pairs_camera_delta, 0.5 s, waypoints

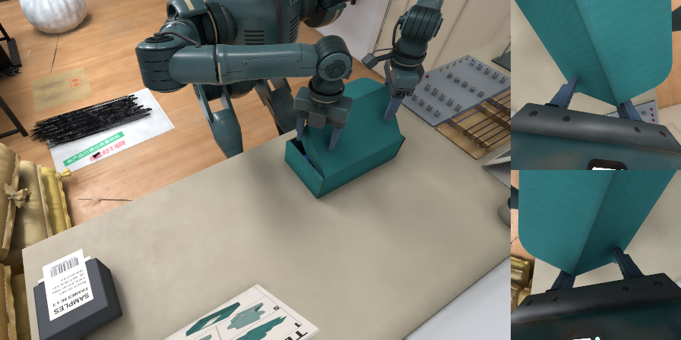R 141 -73 705, 3 61 79, 92 30 -26, 66. L 334 -164 770, 1 62 79, 12 -78 61, 67. Base. Camera 666, -1 -61 -80

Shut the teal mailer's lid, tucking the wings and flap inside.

R: position x=-7 y=+5 z=+18 rotation rx=+0.0 ry=-3.4 rz=-3.4 grip=+2 | L: position x=-1 y=+4 z=+20 rotation rx=+0.7 ry=+3.0 rz=+3.5 grip=+1 | base forward=+0 left=+0 turn_left=+0.0
